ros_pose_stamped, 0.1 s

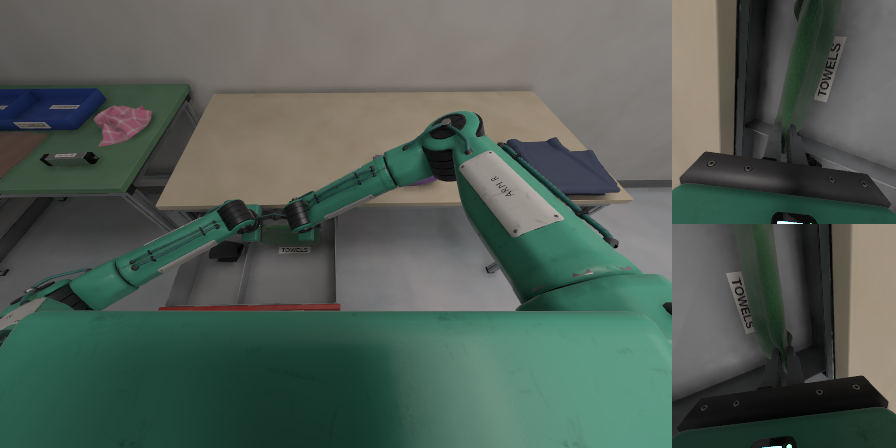R 537 94 757, 40 0 -92, 92 1 40, 8. L 538 258 755, 41 -1 -91, -91 -1 -41, 8. Base. Head 0 57. Camera 125 2 1427, 54 0 -84, 0 -100 0
right_pose: {position: {x: 0.5373, y: 0.0937, z: 0.7569}, orientation: {x: 0.689, y: 0.696, z: 0.143, w: 0.144}}
right_gripper: {position: 0.0082}
left_pose: {position: {x: 0.5378, y: 0.2583, z: 0.7546}, orientation: {x: -0.694, y: 0.690, z: -0.151, w: 0.143}}
left_gripper: {position: 0.0081}
base: {forward: 0.0000, left: 0.0000, turn_left: 0.000}
head: {pan: 0.001, tilt: 1.000}

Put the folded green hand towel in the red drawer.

right_pose: {position: {x: 0.5168, y: 0.0936, z: 0.7470}, orientation: {x: 0.687, y: 0.695, z: 0.149, w: 0.151}}
right_gripper: {position: 0.0057}
left_pose: {position: {x: 0.5173, y: 0.2581, z: 0.7445}, orientation: {x: -0.693, y: 0.688, z: -0.158, w: 0.150}}
left_gripper: {position: 0.0051}
head: {pan: 0.003, tilt: 0.999}
